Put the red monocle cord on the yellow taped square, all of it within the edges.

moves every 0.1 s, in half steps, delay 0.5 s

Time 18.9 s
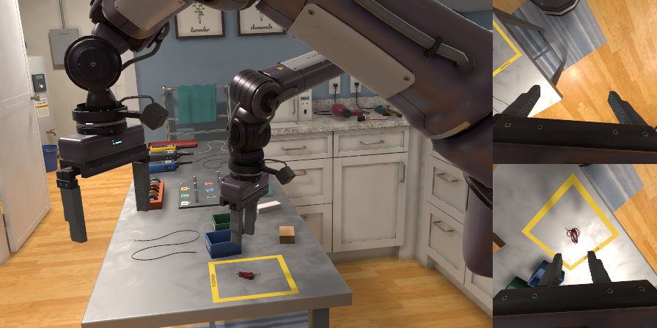C515 R496597465491599505451500413040e564508491 L454562402500600500451500413110e498484343

hold
hold
hold
hold
hold
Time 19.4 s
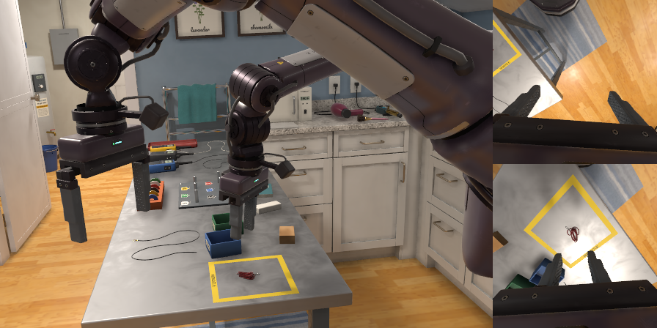C515 R496595465491599505451500413040e564507491 L454562402500600500451500413110e498484343

hold
hold
hold
hold
hold
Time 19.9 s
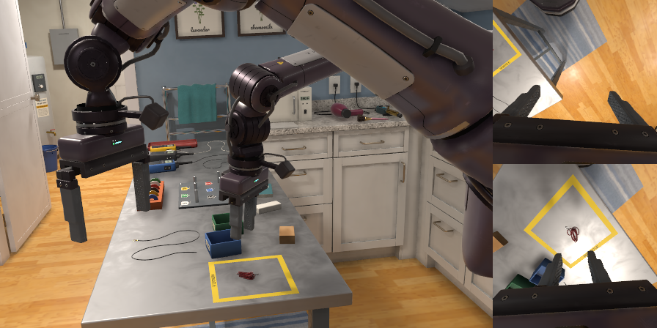C515 R496595465491599505451500413040e564507491 L454562402500600500451500413110e498484343

hold
hold
hold
hold
hold
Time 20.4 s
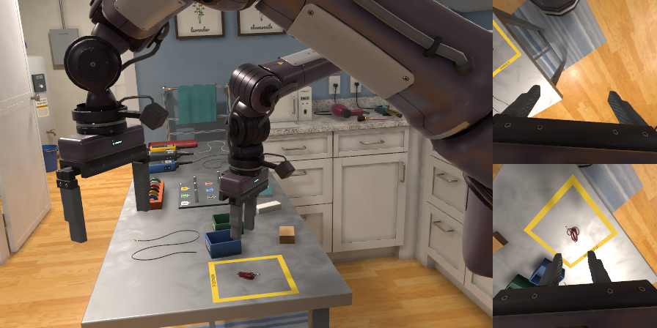C515 R496595465491599505451500413040e564507491 L454562402500600500451500413110e498484343

hold
hold
hold
hold
hold
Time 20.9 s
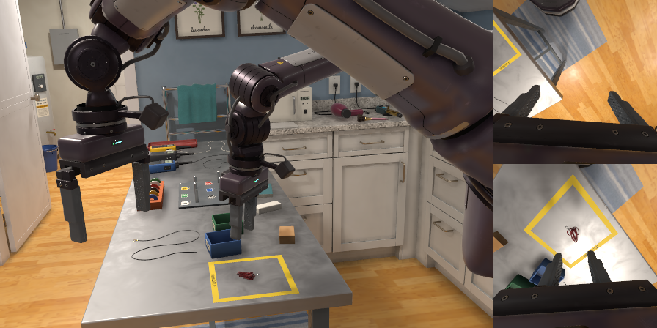C515 R496595465491599505451500413040e564507491 L454562402500600500451500413110e498484343

hold
hold
hold
hold
hold
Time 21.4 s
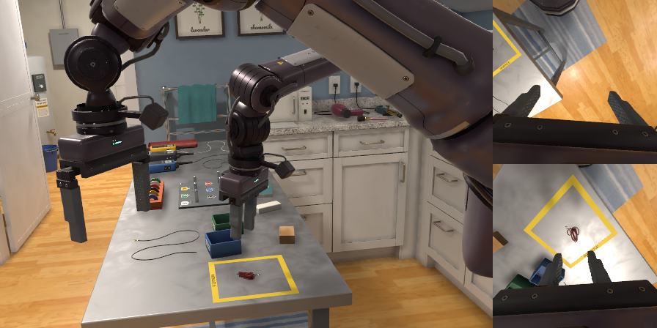C515 R496595465491599505451500413040e564507491 L454562402500600500451500413110e498484343

done
